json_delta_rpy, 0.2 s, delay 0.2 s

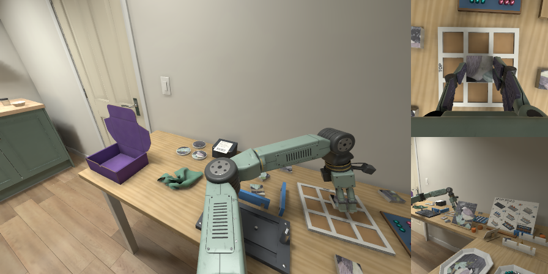R 787 -227 76, 6 -41 -91, -99 -14 0, 55. Base. Camera 237 42 526, 78 41 -47, 46 -89 0

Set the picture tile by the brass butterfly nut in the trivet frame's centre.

{"arm": {"position": {"x": 0.0, "y": -0.3, "z": -1.4}, "grip": 0.38}}
